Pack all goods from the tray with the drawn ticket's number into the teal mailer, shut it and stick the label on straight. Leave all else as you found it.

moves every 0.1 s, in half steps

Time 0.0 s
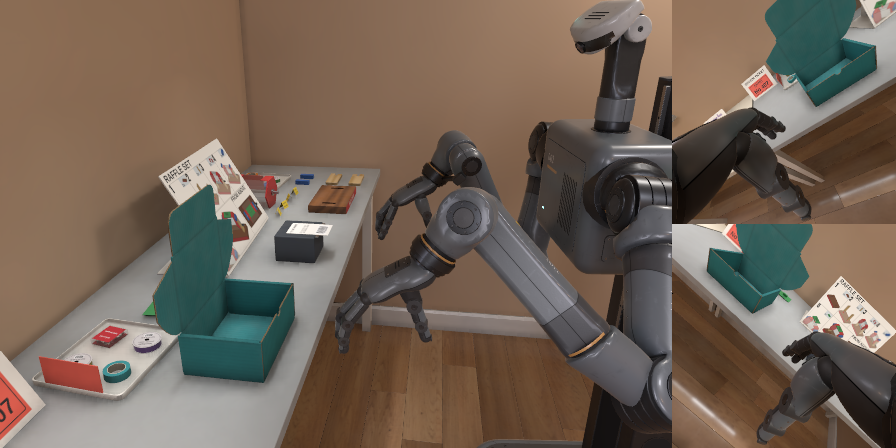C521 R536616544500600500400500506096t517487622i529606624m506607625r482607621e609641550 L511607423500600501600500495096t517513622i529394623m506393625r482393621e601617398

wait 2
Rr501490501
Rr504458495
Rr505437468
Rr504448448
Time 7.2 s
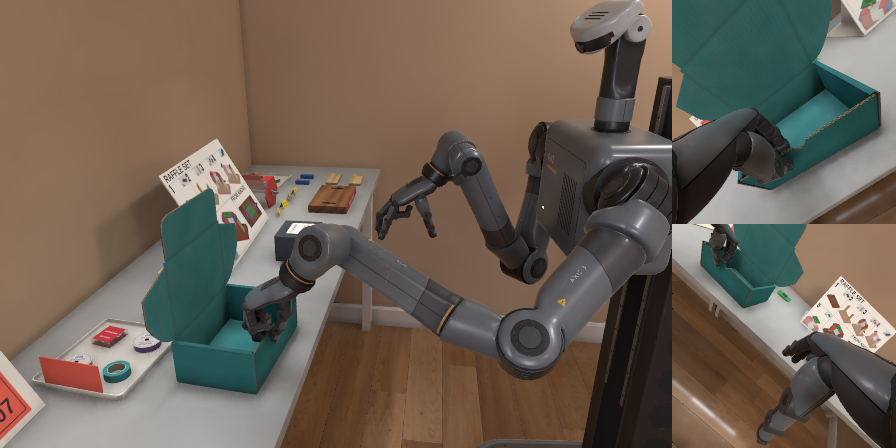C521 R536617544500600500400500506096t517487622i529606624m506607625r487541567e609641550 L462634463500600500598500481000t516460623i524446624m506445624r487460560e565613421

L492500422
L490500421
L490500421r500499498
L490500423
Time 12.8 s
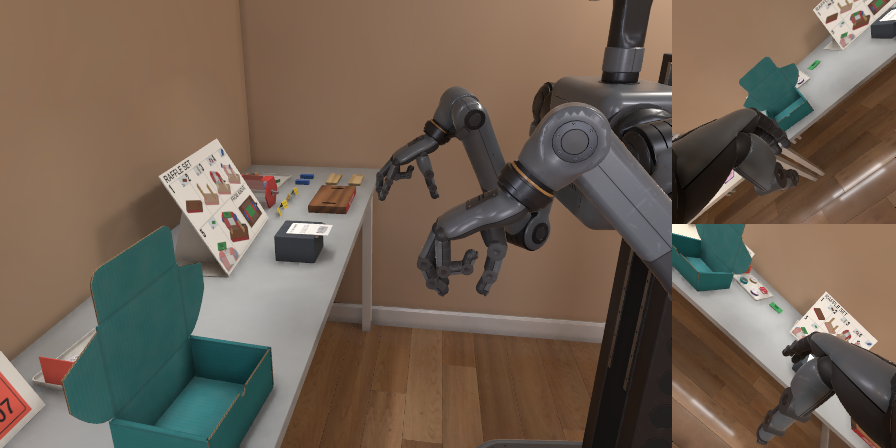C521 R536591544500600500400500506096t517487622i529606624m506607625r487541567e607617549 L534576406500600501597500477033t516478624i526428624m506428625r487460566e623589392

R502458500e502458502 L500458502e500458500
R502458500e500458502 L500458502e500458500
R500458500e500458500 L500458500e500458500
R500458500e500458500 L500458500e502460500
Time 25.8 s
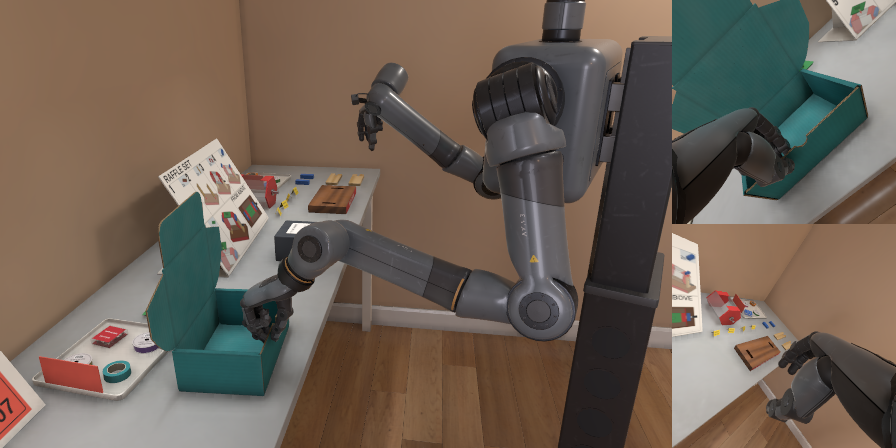C521 R518579623496598517479483596050t517514624i527580625m506580624r487540567e592592573 L463633466499600500597501474000t517462623i524447624m506449623r487458557e569597425

L512502575e483504507
L513500573e484508522
L512500575e481508519
L512500577e472506512
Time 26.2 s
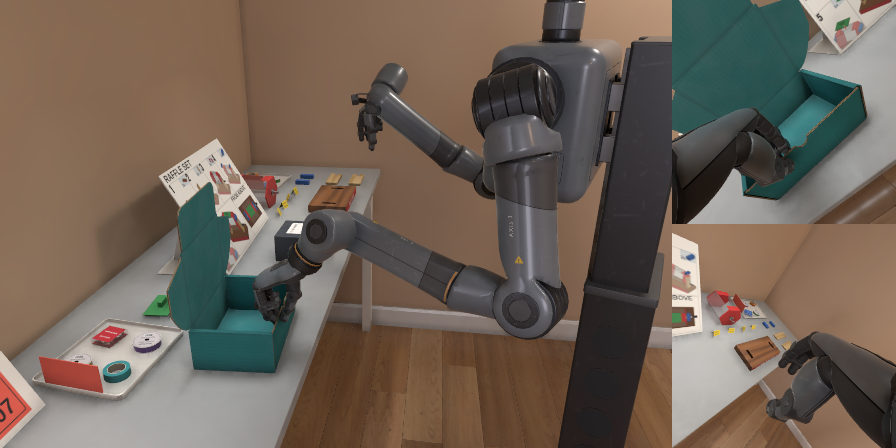C521 R518579623496598517479483596050t517514624i527580625m506580624r487540567e592592573 L466633482499600500597501474000t517462623i524447624m506449623r487458557e566599428

L513500573500500498500e473506516
L513500573e472508522
L512500575e469506519
L512500575502498500500t501485495i499509496r500499499e472506526
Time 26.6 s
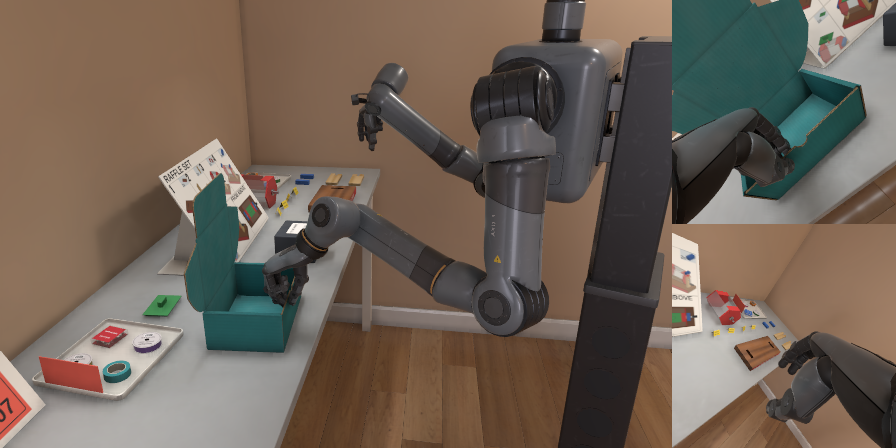C521 R518579623496598517479483596050t517514624i527580625m506580624r487540567e592592573 L469633498500600500597500475000t517462623i524447624m506449623r487458557e559600432

L512500575e466504525
L512502575e460504524
R500502498 L511502571t501489496i499507497m500504498e465504531
R500508490498492500500 L510500562t500496498i500502499m500501499e467502527
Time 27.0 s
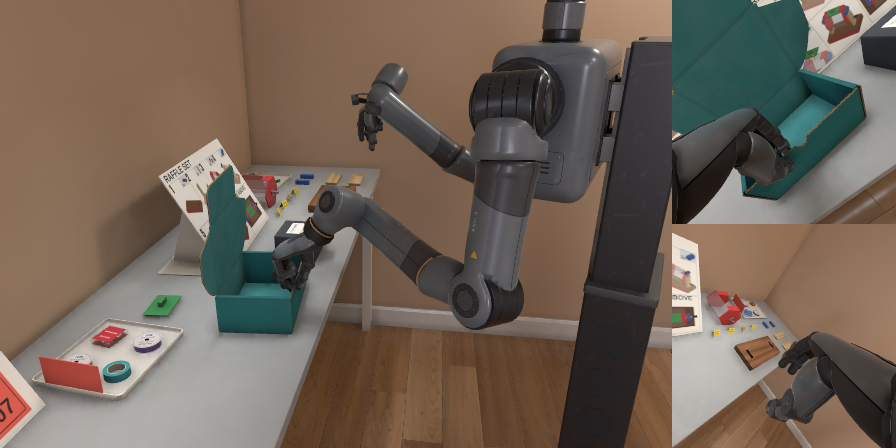C521 R518579623496598517479483596050t517514624i527580625m506580624r487540567e592593573 L471633514499600500597501476000t517462623i524447624m506449623r486457556e552601438

R500516478498482498500 L510500554t500501500i500499500m500499500e465498519
R498528459497470495500 L505502533t500501500m500498500e474498508
R499538443495460495500 L504502515m500499500
R499546431495452493500 Lt500501500i500499500m500498500
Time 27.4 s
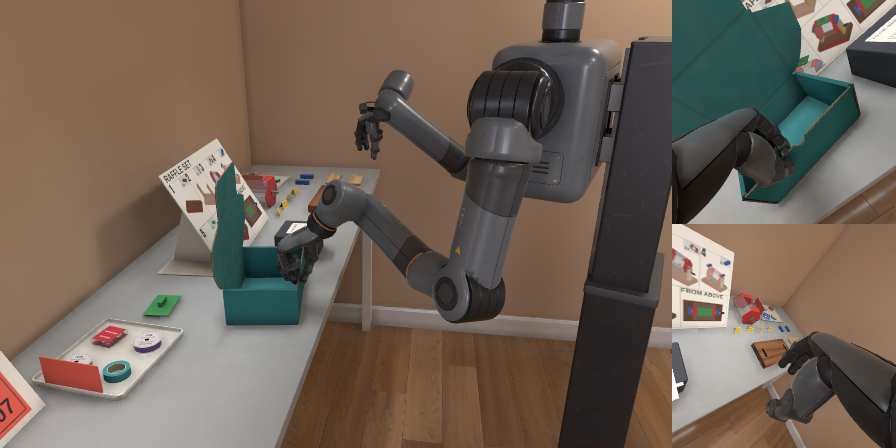C521 R518585614496599514459486590050t517514624i527580625m506580624r487540567e599596569 L472633522499600500597501476001t517464623i524445624m506447623r486457556e547601441

R501546427495448493500 Lt500502500i500498500m500497500
R504548424493448493500 L500496498t500509500i501489500m500489501r500502504
R504548422493448493500 L500488500t500514500i502484499m500483501r500503506
R506546422493448493500 L500468500i501486500m500485501r500502507
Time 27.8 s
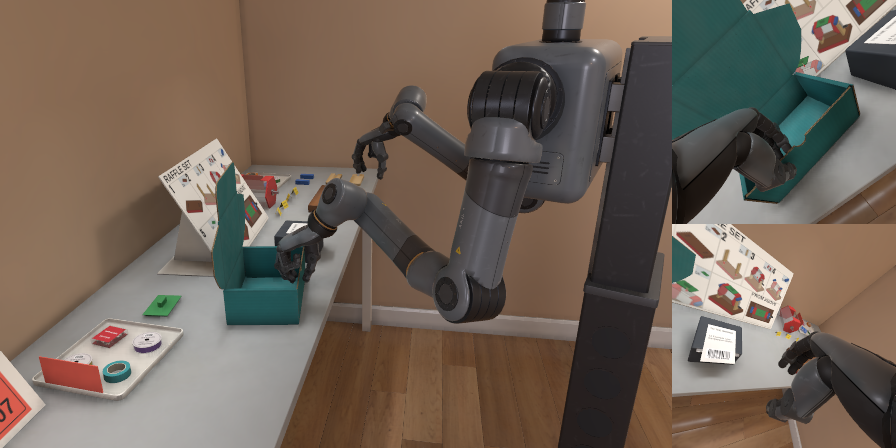C521 R518595598498600509427492568050t517514624i527580625m506580624r487540567e610599564 L473632522500600500597500475019t517472623i525435624m506437624r487459559e547601441

R509546420493446493500e556502493 L501446496500498500500r500501506
R513546419495448495500e555500497 L506426485500494500500i500498501r500500505
R517544416495448495500 L512414474500490500500i500499500m500498500
R524542415492448497500 L523408455500484500500t500506500i501494500m500493500
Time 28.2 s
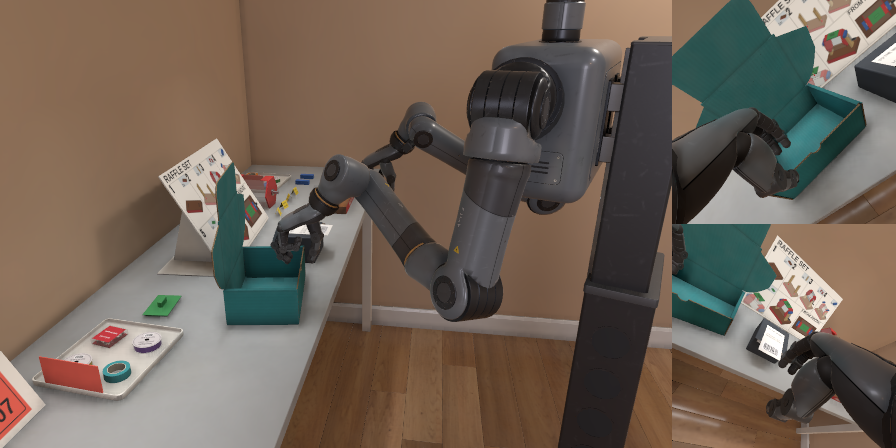C521 R521605580500600505406498534050t517514624i527580625m506580624r487540567e622600563 L474618519499600501598501479034t517479623i526428625m506428624r487460566e546601443

R528538415494448497500 L529410444498478500500t500512501i501489500m500488500
R534532416494450499500 L526428449498480500500t500516500i501484500m500484500
R535526422494452499500 L518452464498486498500t500513500m500488500
R527518444496464501500 L509478481
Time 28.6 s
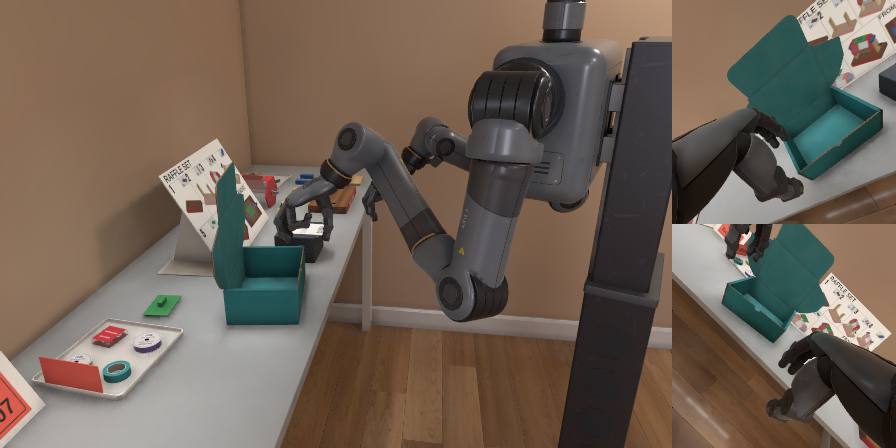C521 R528612562500600501400500497050t517514624i527580625m506580624r487540567e633598563 L479602509500600501600500492064t517493623i527412625m506412625r487460566e548601444

R520512463498478502500 L503494494500498500500
R511504482498490500500
hold
hold
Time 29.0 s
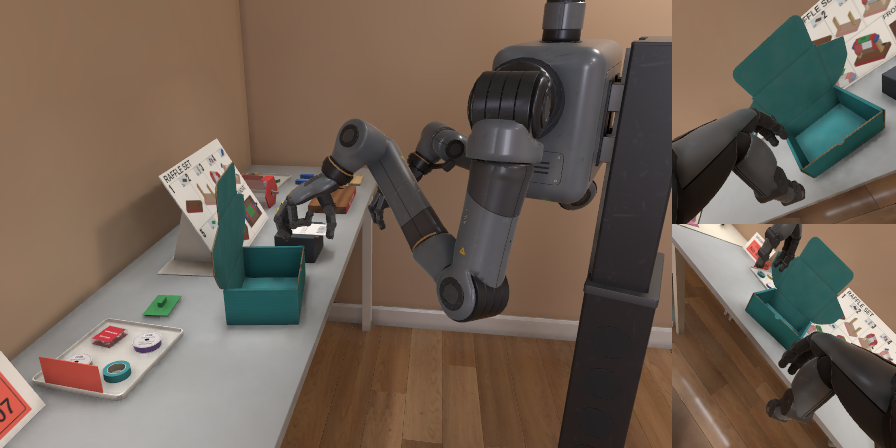C521 R530614556500600500401500486050t517514624i527580625m506580624r487540567e637597563 L480601509500600501600501493069t517496623i527411624m506410625r487460566e549601443

R498500502500500500500 L498500500
hold
R500500500 B502500497
B504500490
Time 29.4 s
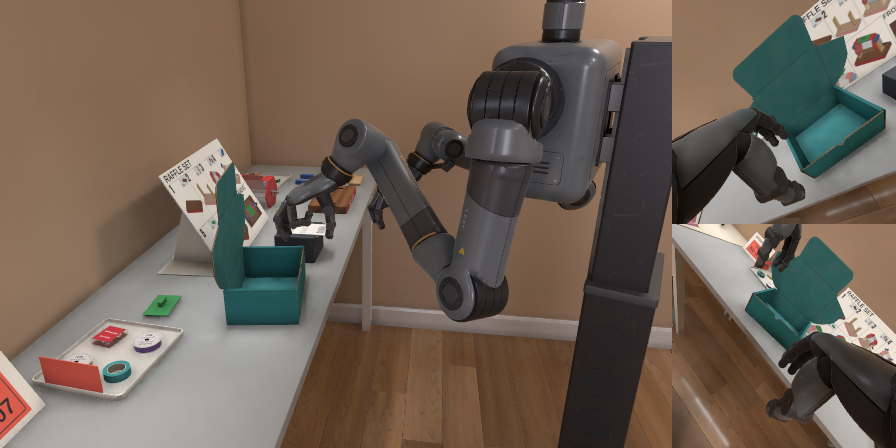C521 R530614557500600500401500486050t517514624i527580625m506580624r487540567e637597563 L479601509500600501600501493069t517496623i527411624m506410625r487460566e548601444

B507500482
B510500474
L499500504 B514500468
R500502502 B517499461
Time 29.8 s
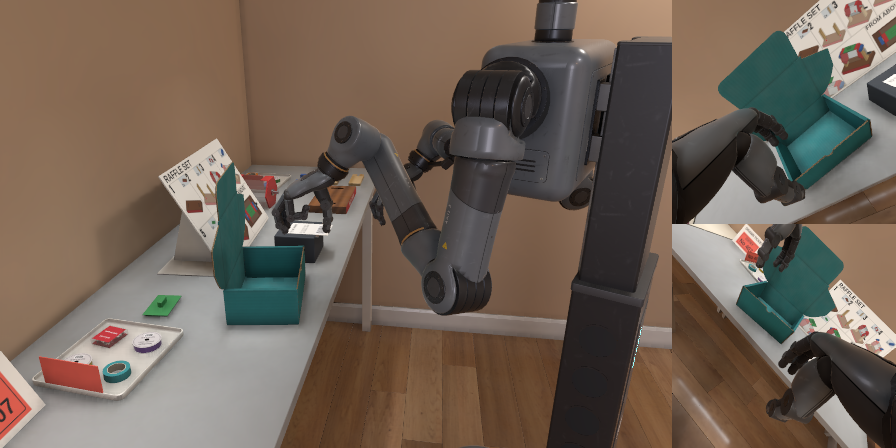C521 R532614564500600500400500493050t517514624i527580625m506580624r487540567e638597563 L478601519500600501599501486069t517496623i527411624m506410625r487460566e542601450

B519499455
R502500502 B522499450
L502500502 B524499445
B526498439
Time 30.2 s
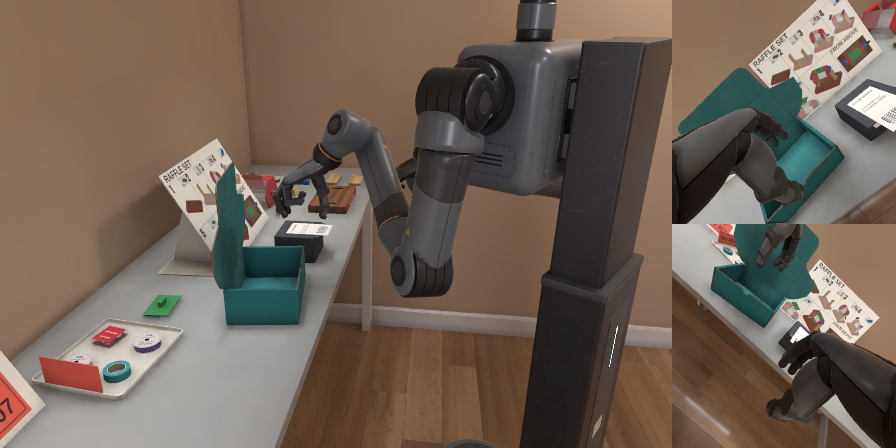C521 R536614579500600500400500508050t517514624i527580625m506580624r487540567e642597562 L476601543500600501596500472069t517496623i527411624m506410625r487460566e529601465

B528498433
B530498431
B532498428
B534497422
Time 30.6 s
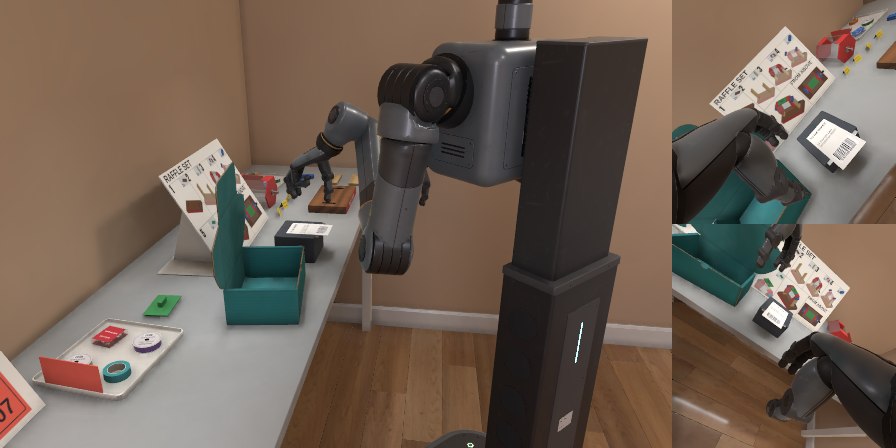C521 R546614598500600500404500528050t517514624i527580625m506580624r487540567e646597560 L480601576500600501588500453069t517496623i527411624m506410625r487460566e516601488

B535497419
L502500502 B536497419
B536497419
R502500500 B536497417
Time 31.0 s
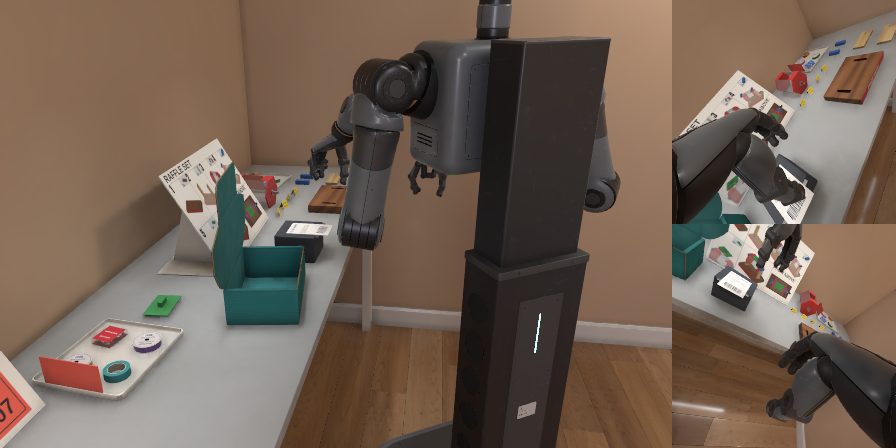C521 R563614619500600500414500551050t517514624i527580625m506580624r487540567e650597557 L494601613500600501574500432069t517496623i527411624m506410625r487460566e507601519

B536497416
B537497416
B537497417
B536497419
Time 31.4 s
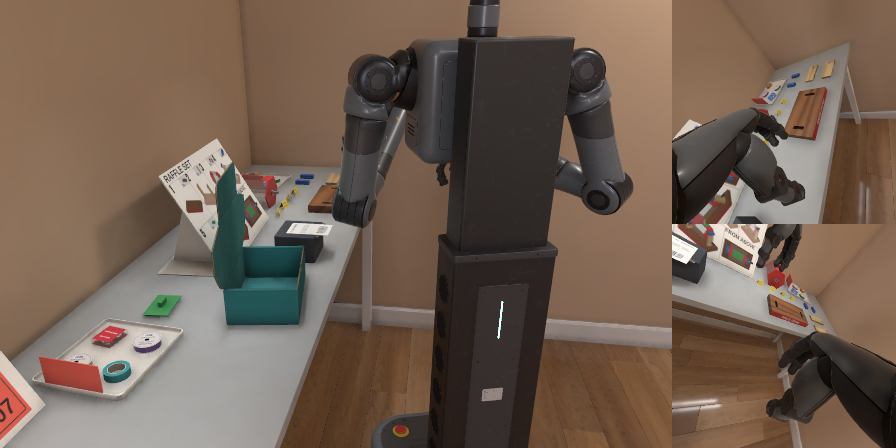C521 R585614634500600500430500571050t517514624i527580625m506580624r487540567e654597553 L517601647500600501554500416069t517496623i527411624m506410625r487460566e506601553

B534497421
B533497424
B532497427
B531497431
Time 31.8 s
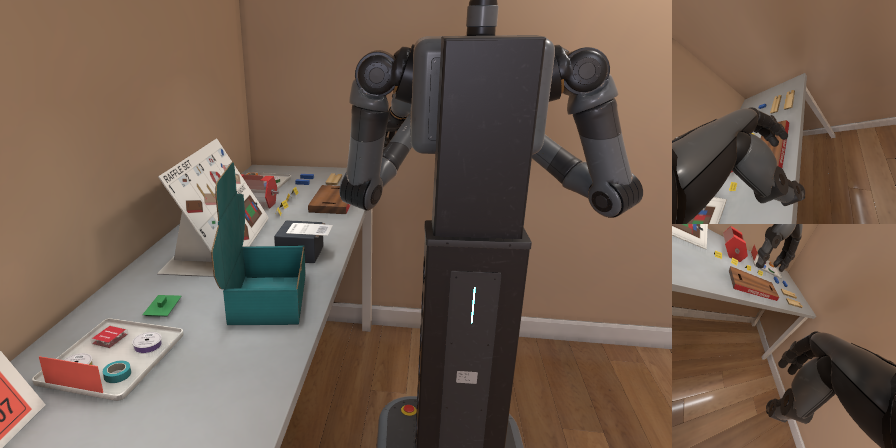C521 R609614643500600500448500586050t517514624i527580625m506580624r487540567e656597548 L545601671500600501533500406069t517496623i527411624m506410625r487460566e512601583

B529497435
B527498441
B525498446
R498498498 B522498451
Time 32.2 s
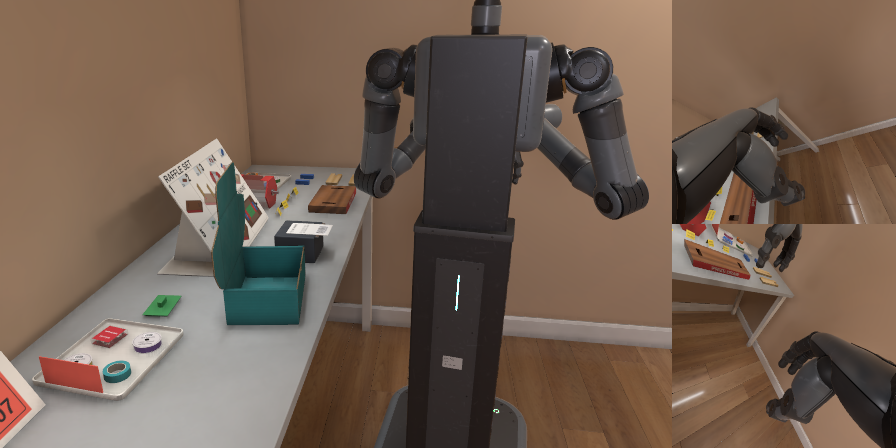C521 R629614647500600500465500594050t517514624i527580625m506580624r487540567e657597544 L571601687500600500515500401069t517496623i527411624m506410625r487460566e522601605

L498498498 B519498456
B517498462
R498500500 B514499468
L498500500 B511499475
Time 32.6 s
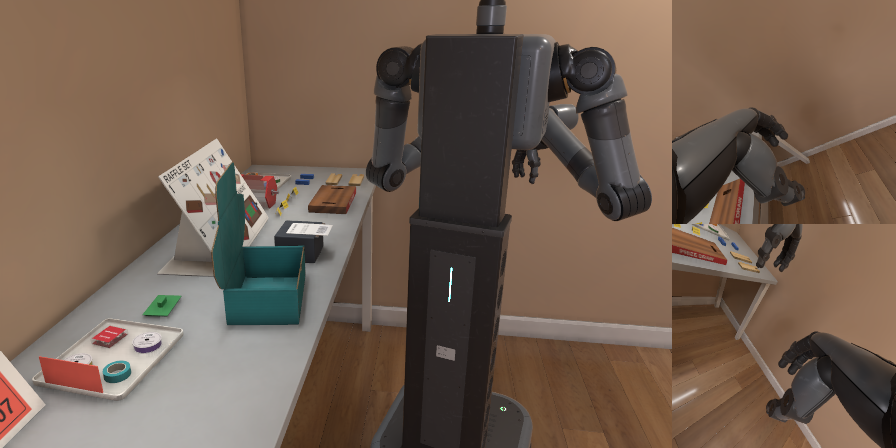C521 R641614647500600500477500597050t517514624i527580625m506580624r487540567e658597541 L589601693500600500503500400069t517496623i527411624m506410625r487460566e531601618

B508499480
B505499486
R498498500 L496500497
B503499502
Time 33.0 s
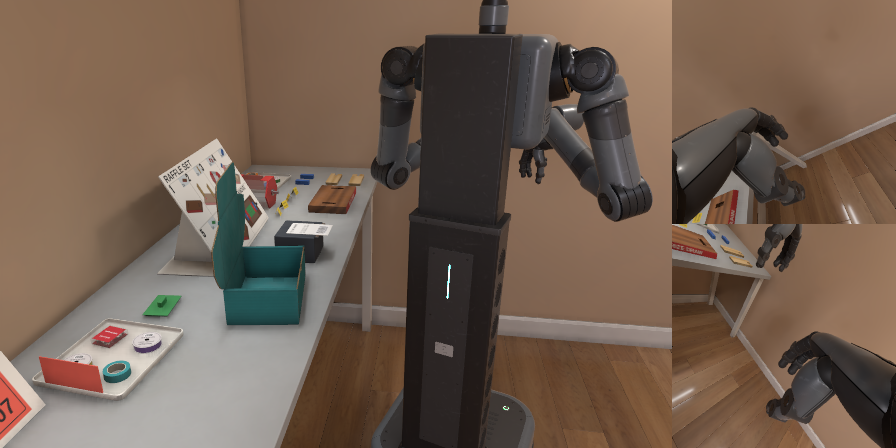C521 R645614647500600500481500598050t517514624i527580625m506580624r487540567e658597541 L595601695500600500499500400069t517496623i527411624m506410625r487460566e533601622

B509499511
L502500502 B517499522
L503502507e495498507 B524500536
R501504506 B531500549
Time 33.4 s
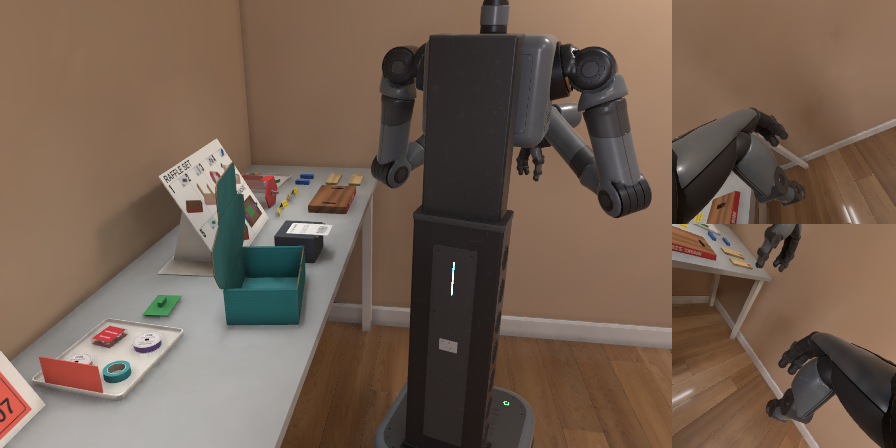C521 R645614655500600500477500597050t517514624i527580625m506580624r487540567e662597550 L593601701500600501503501400069t517496623i527411624m506410625r487460566e534601627

L497502504 B537501560
B543502569
B548504577
R499500504 B551505580
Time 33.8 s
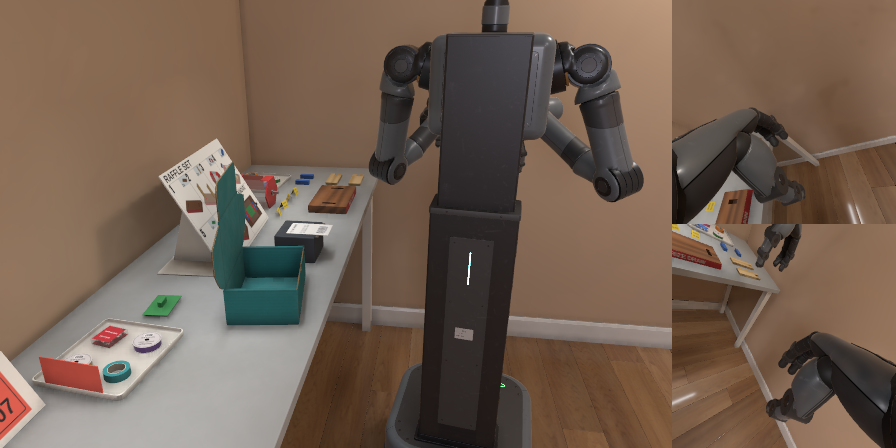C521 R637614681500600500461500592050t517514624i527580625m506580624r487540567e672597580 L578601717500600501520501402069t517496623i527411624m506410625r487460566e532601634

L497502504 B555505582
B558506583
B561507587
R498500502 B562507587
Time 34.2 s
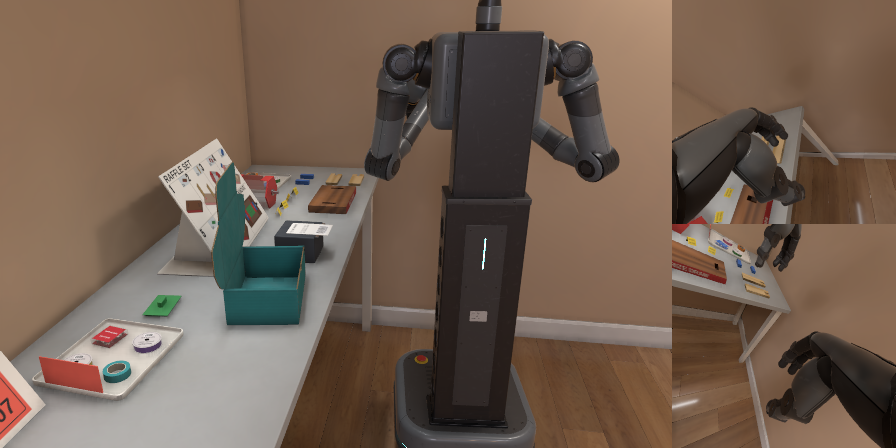C521 R619614714500600500440500580050t517514624i527580625m506580624r487540567e677597624 L553601735500600501543501410069t517496623i527411624m506410625r487460566e529601643

B562507583
B562507580
B559506577
B556506571
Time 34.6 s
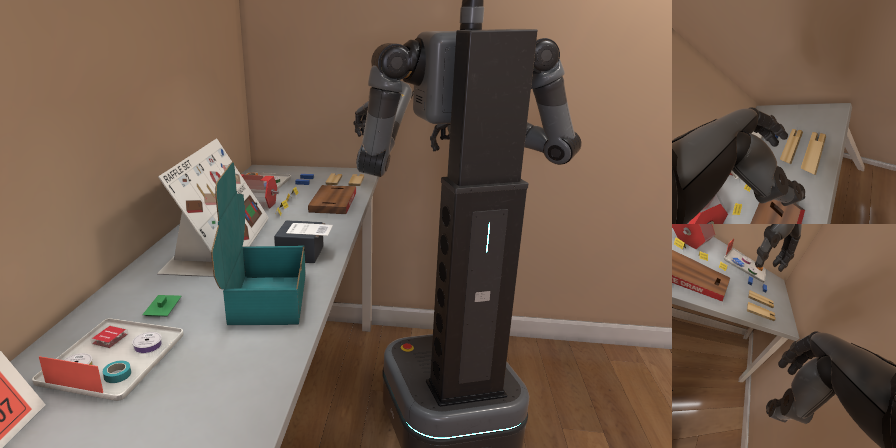C521 R592614744500600500422500562050t517514624i527580625m506580624r487540567e671597671 L523601748500600501564500423069t517496623i527411624m506410625r487460566e522601653

B552505566
B548505560
L500500498 B543504552
B537503544
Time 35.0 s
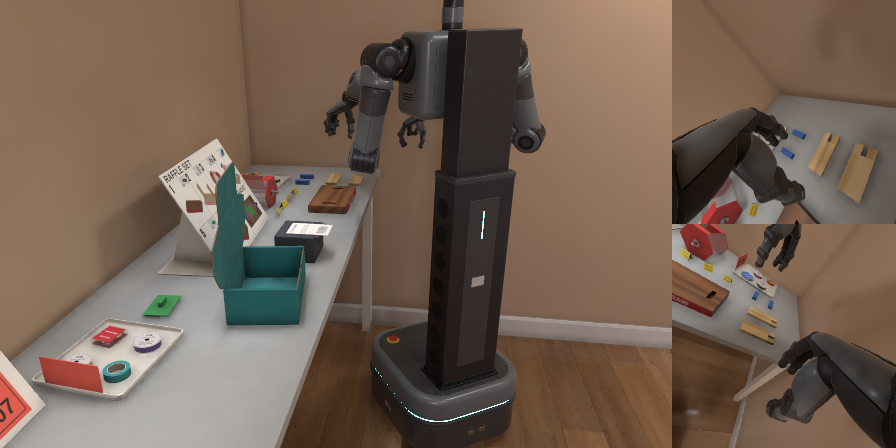C521 R566614763500600500411500545050t517514624i527580625m506580624r487540567e658597707 L497601752500600501578500437069t517496623i527411624m506410625r487460566e516601659

L502498498 B531503536
B524502529
L502498498 B517502518
R505498497 B510502509
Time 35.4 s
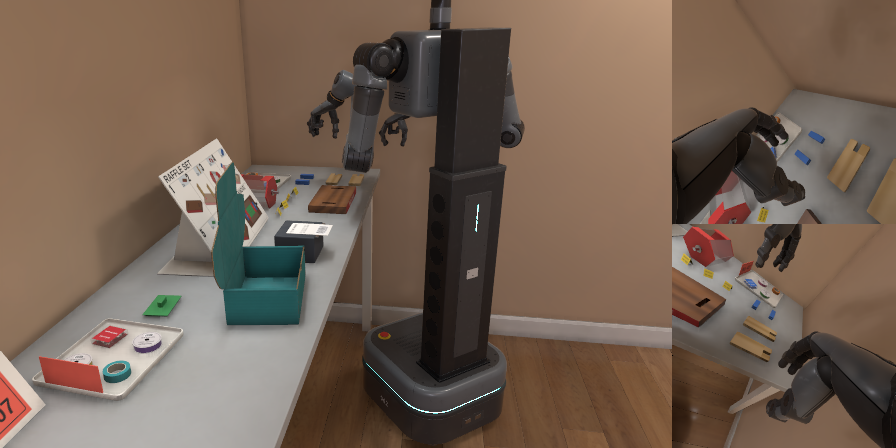C521 R552614770500600500407500536050t517514624i527580625m506580624r487540567e648597724 L484602753500600501584500445069t517496623i527411624m506410625r487460566e512601662

L504498499
R504500499
hold
hold
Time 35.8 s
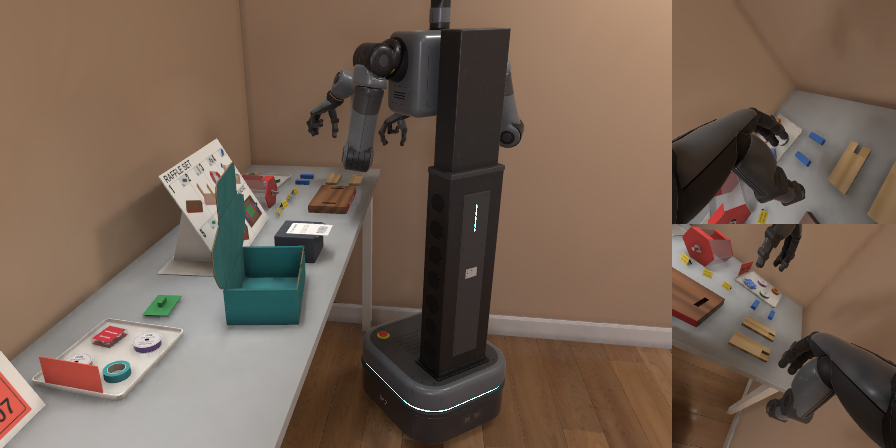C521 R552614771500600500407500537050t517514624i527580625m506580624r487540567e648597724 L485601754500600501584501445069t517496623i527411624m506410625r487460566e512601663

hold
hold
hold
hold
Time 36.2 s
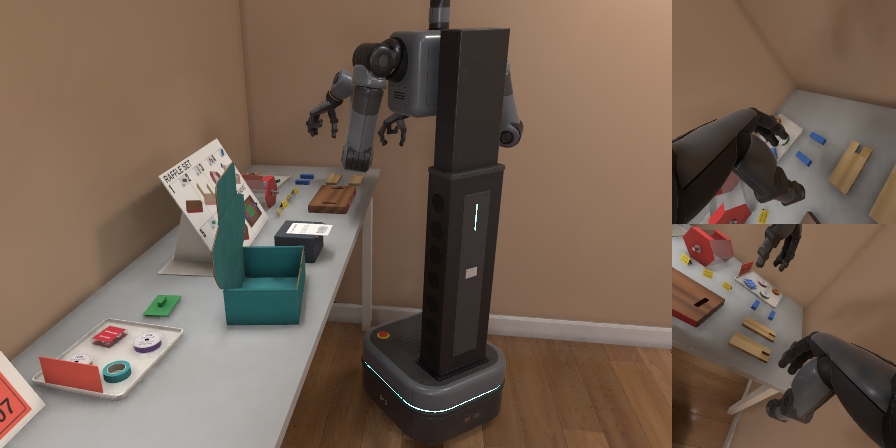C521 R551614771500600500407500536050t517514624i527580625m506580624r487540567e648597725 L484601754500600501584500446069t517496623i527411624m506410625r487460566e512601663

hold
hold
L487506504500492500500e486498502 B500500500
L472514508500482500500t500501500i500498500m500498500e484498510
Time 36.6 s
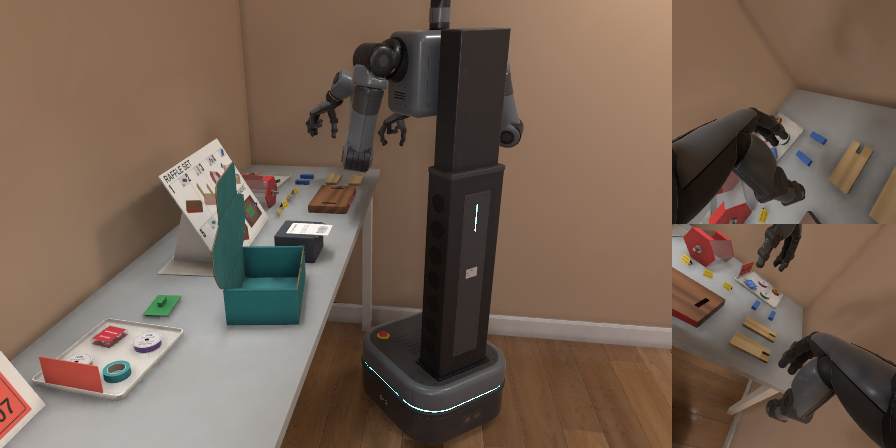C521 R552614771500600500407500536050t517514624i527580625m506580624r487540567e648597725 L483602754500600501585500448069t517496623i527411624m506410625r487460566e511601663

L449524514500468500500t500503500i500497500m500497500e486498524
L432534522500456500500e476494535
L421540526500450500500e469490542
L415542525500448500500t500501500i500499500m500498500e476490549
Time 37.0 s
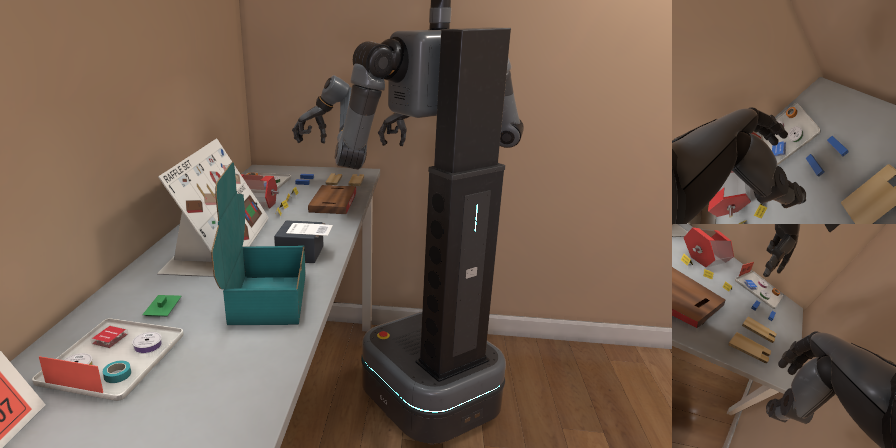C521 R551614771500600500407500536050t517514624i527580625m506580624r487540567e648597725 L469609758500600500597500475075t517499623i528408624m506408625r487460566e506600670

L415542523500446500500t500502500i500497500m500497500e485488558
L415540523500444502500
L415540525500446502500
L415542527500446502500
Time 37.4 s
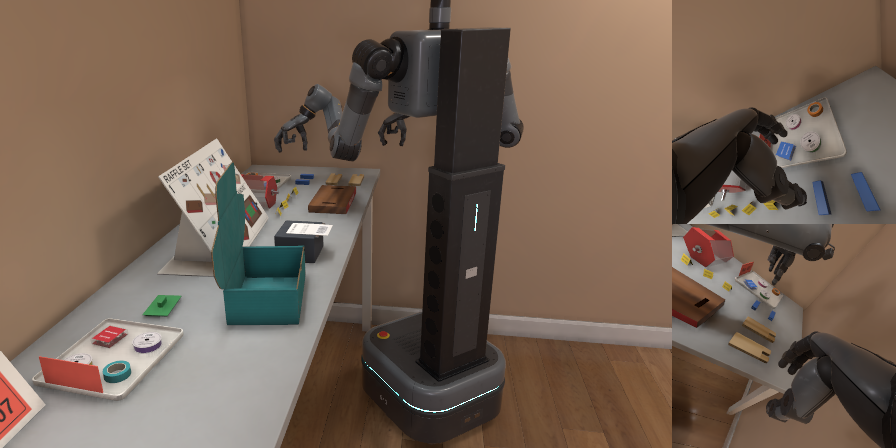C521 R551614771500600500407500536050t517514624i527580625m506580624r487540567e648597725 L451618763501600500599500516079t517501623i528405625m506405625r487460566e502596684

L417540523502448502500
L424536522502452500500
L443528517502464500500
L464518510500476502500
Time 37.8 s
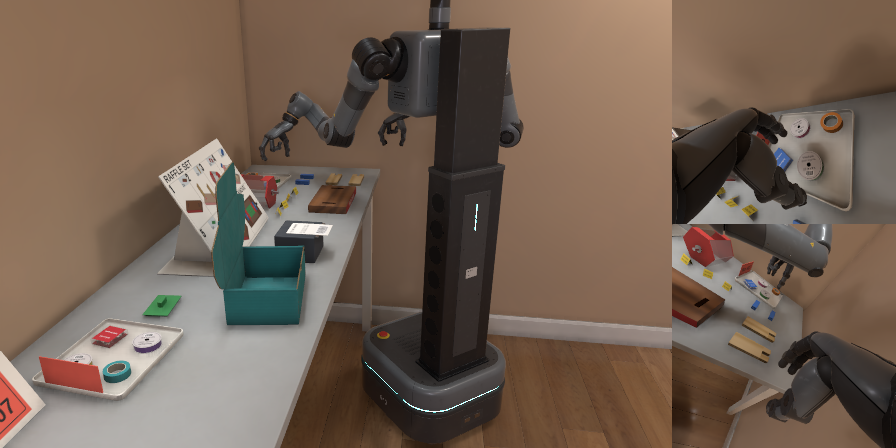C521 R551614771500600500407500536050t517514624i527580625m506580624r487540567e648597724 L436625768501600500587499549079t517501623i528405624m506405625r487460566e498589699

L483508505
L494500501
L498500498502500500500
hold
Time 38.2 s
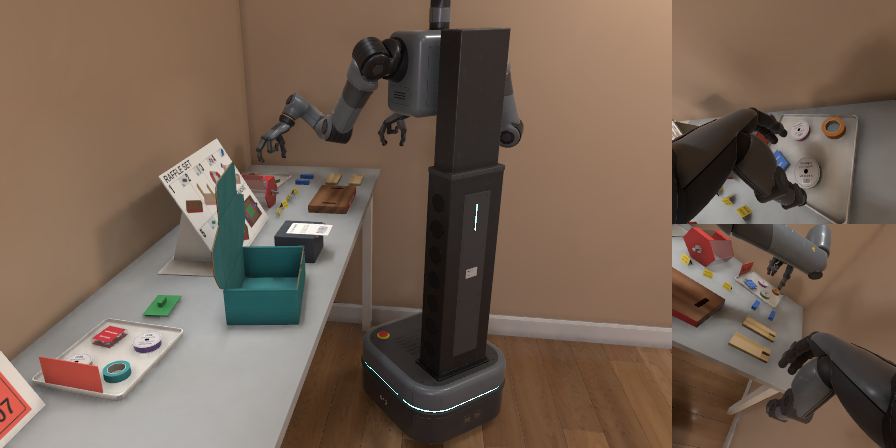C521 R552614771500600500407500536050t517514624i527580625m506580624r487540567e648597725 L433626768500600500585500553079t517501623i528405624m506405625r487460566e497587701

L500504500t500496500i500504500m500503500
L500526498500506500500i500502500m500501500
L501550494500512500500t500491501i500504501m500504500r500500499
L499570492500512500500t500498500i500502500m500501500r500500501
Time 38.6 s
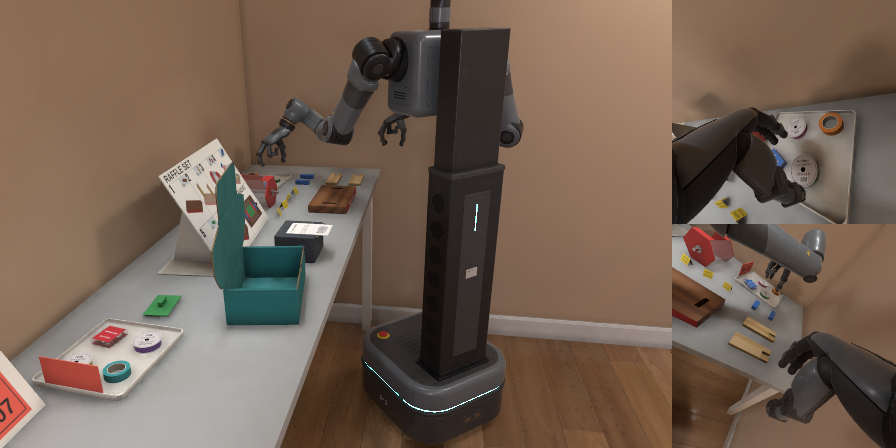C521 R552614771500600500407500536050t517514624i527580625m506580624r487540567e648597725 L433632768500600500587500549073t517497623i528408625m506407625r487460566e497588699

L499576494500510500500t500501500m500502500e493508479
L500564498m500501500r500500501e482502483
L500546498t500499500i500502500m500503500e483498489
L500524500t500496500m500501500r500500499e492498497
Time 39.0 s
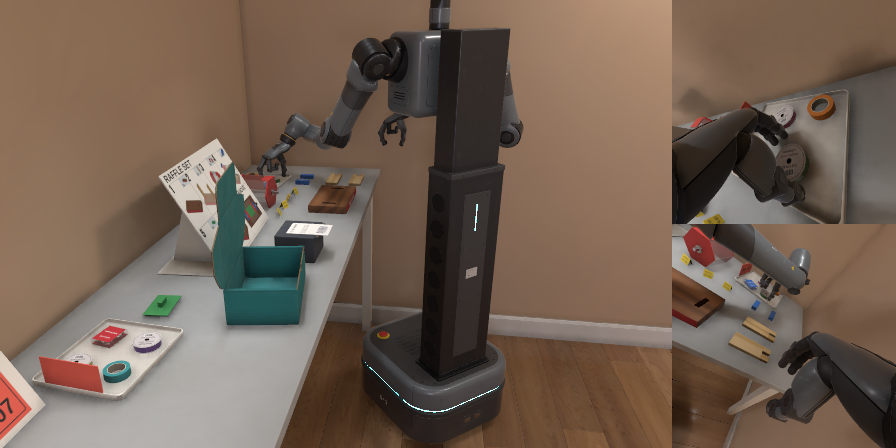C521 R551614771500600500407500536050t517514624i527580625m506580624r487540567e648597725 L433646767500600500589500546071t517497623i528410625m506409625r487460567e495589696

L500510500t500492500i500504500m500503500r500500497e498498498
Lt500497500i500504500m500505500r500500499
Lt500497500m500503500
Lt500501500r500500502
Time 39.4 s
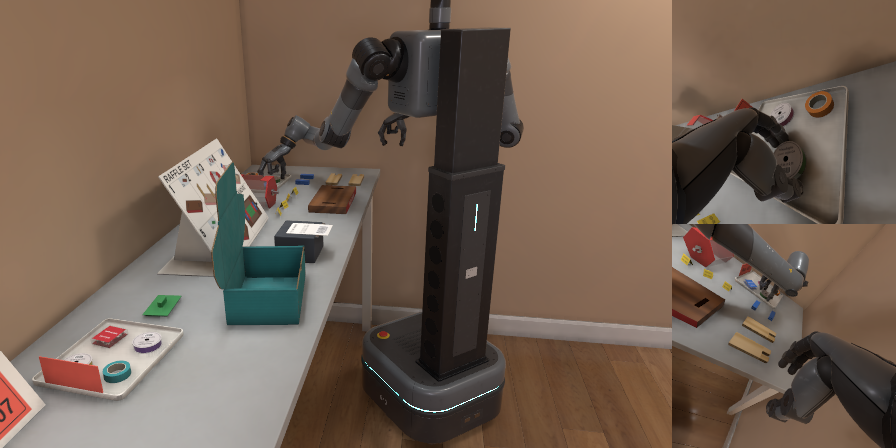C521 R551614771500600500407500536050t517514624i527580625m506580624r487540567e648597725 L433647767500600500589500546060t517491624i527415625m506413625r487460566e495589696

Lt500497500i500502500m500501500r500500501
Lt500493500i500504500m500503500r500500499
L502500500t501500500i500501500m500501500r500501500
Lt500496500i500503500m500503500r500500499
Lt500499500i500503500m500503500r500500501
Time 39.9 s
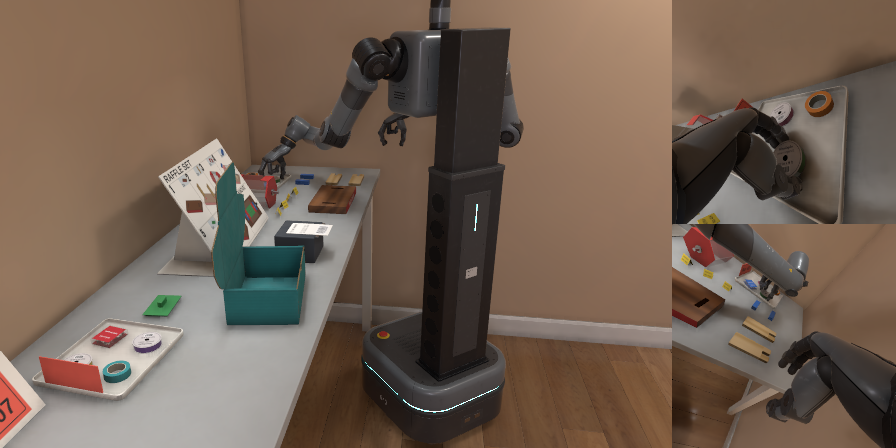C521 R551614771500600500407500536050t517514624i527580625m506580624r487540567e648597725 L433647767500600500589500546054t517487624i527418625m506416625r487460566e495589696

Li500501500m500501500
Lt500494500i500503500m500503500r500500499
Lt501488499i500506500m500505499r500500497
Lt501487499
Lt501487498i499508499m500506499r500500497
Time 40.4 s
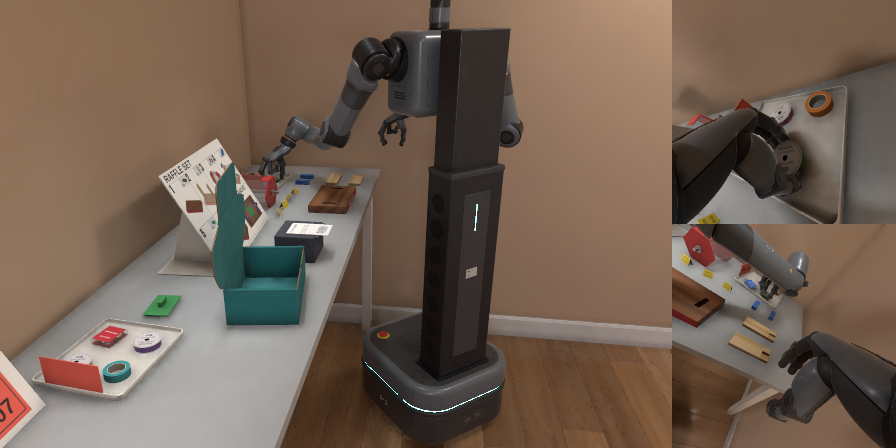C521 R551614771500600500407500536050t517514624i527580625m506580624r487540567e648597725 L433647767500600500589500546049t517485624i527419625m506418624r487460564e495589696

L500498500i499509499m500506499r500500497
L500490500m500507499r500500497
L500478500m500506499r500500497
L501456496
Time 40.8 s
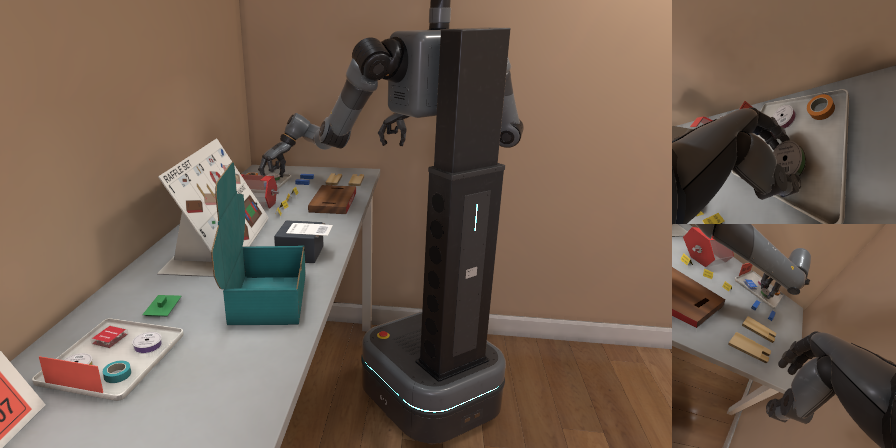C521 R551614771500600500407500536050t517514624i527580625m506580624r487540567e648597725 L433644767500600500589500546049t517485623i527419625m506419624r487460560e494589696

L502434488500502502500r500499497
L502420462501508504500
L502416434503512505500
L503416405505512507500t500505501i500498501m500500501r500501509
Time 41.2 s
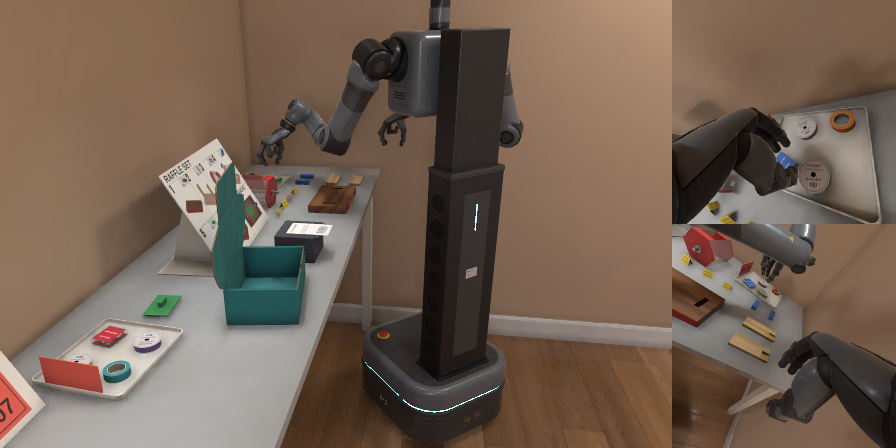C521 R551614771500600500407500536050t517514624i527580625m506580624r487540567e648597725 L433626757497600503592502540031t518474622i526427624m506424624r487459558e494593686

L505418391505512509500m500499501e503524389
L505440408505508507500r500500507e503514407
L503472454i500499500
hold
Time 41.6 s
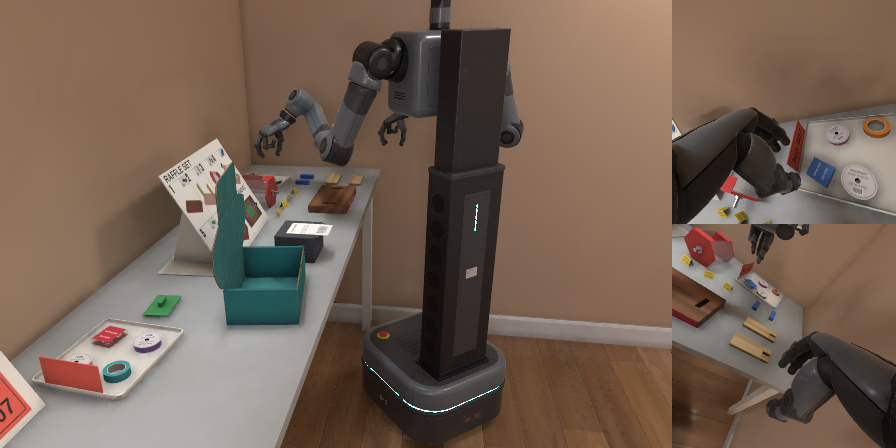C521 R551614770500600500407500536050t517514624i527580625m506580624r487540567e648597725 L434616742493600506593504536043t517483624i526423625m506423624r487460566e495596668

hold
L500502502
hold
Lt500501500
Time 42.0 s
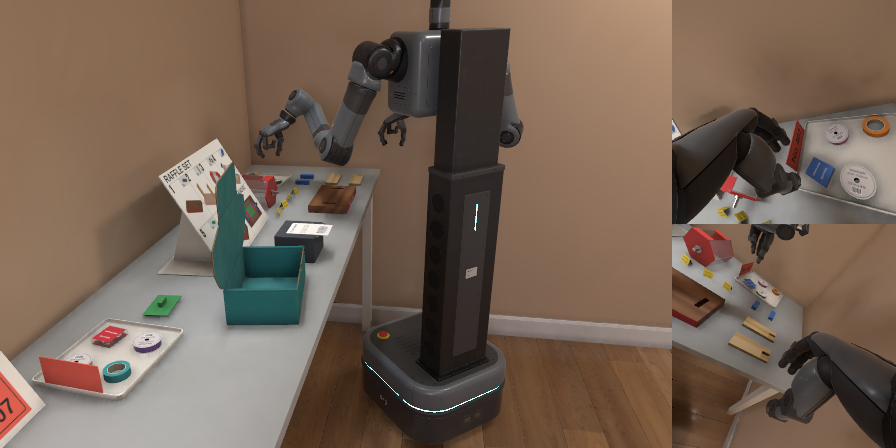C521 R551614771500600500407500536050t517514624i527580625m506580624r487540567e648597725 L434616742493600506593504536043t517483624i526423625m506423624r487460566e495596668

L493500505500498500500t500506500i501494500m500494500
L484504514500496498500t500501500i500499500m500499500
L467508527498494498500t500505500i500495500m500495500
L452510537496490497500t500509500i501492500m500491500
